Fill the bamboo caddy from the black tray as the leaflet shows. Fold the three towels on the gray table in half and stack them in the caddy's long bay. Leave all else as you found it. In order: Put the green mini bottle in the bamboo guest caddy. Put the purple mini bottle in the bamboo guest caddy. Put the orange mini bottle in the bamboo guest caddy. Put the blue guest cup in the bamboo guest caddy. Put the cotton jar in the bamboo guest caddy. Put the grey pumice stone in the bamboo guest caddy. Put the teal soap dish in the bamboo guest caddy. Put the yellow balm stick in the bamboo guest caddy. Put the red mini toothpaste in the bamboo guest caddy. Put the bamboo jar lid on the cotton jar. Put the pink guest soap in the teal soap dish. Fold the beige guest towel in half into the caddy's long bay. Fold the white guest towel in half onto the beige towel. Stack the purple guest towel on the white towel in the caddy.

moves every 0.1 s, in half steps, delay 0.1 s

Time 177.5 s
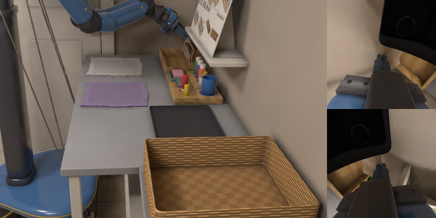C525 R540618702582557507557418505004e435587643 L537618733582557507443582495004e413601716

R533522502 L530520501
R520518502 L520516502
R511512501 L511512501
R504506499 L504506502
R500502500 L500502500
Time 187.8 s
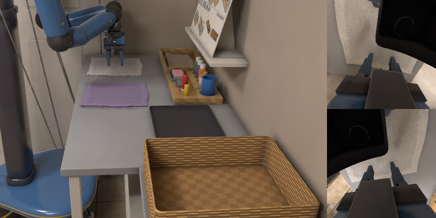C525 R452651687501600499600499509049e407603622 L450651718501600500400501492048e371605710

R500518500 L500518500
R500520500 L500520500
R500516500 L500516500
R499510498 L499512498
R500508500 L500510500
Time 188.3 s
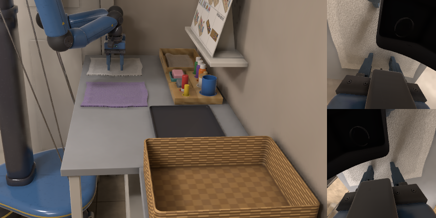C525 R452656687500600499600500509049e407603622 L450656718500600500400500492048e371605711

R500508500 L500508500
R500506500
L500506500
hold
hold
R500504500500500500496 L500506500500500500497
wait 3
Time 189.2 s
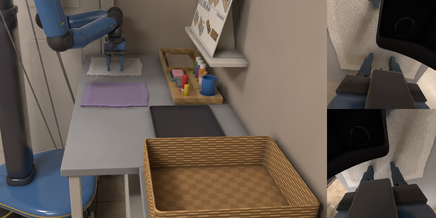C525 R452656687501600500600500509049e407603622 L450656718500600500400500492048e370604710

hold
hold
R500504500500500500495 L500504500498500501494
hold
hold
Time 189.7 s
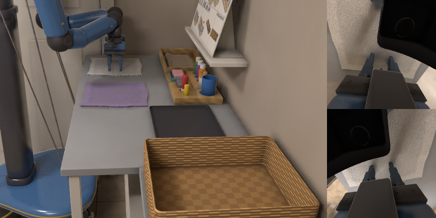C525 R452656687501600500600499509041e407603622 L450656718500600500400500492041e371605710

hold
R500504500500500500495 L498506501500500500495
hold
hold
hold
R500504500500500500494 L500506500501500502495
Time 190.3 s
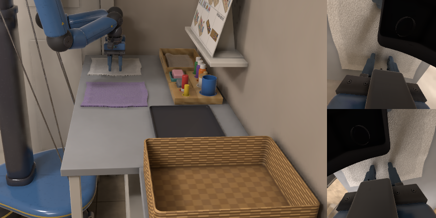C525 R452656687501600500600499509037e407603622 L450656718500600500400500492037e370604710

hold
hold
hold
R500504500498500501496 L498504501498500501494
hold
R502504499500500500500 L500506500500500500500
